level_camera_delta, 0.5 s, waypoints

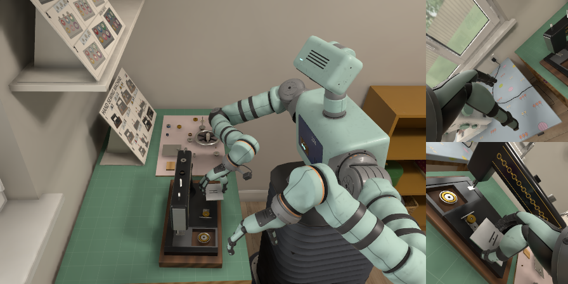R 31 851 870, 0 100 1, -100 0 -9, 55, tips 13 7 105, 20 74 105, 6 75 105. L 107 623 473, 0 100 0, 98 0 18, 81, tips 13 10 103, 18 -89 104, 3 -90 105. Base. Camera 966, 2 59 81, 100 -3 0

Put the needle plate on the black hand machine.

R491520390499508500485t501519498i499489500m500491499 L500500500500500500500 B500500500
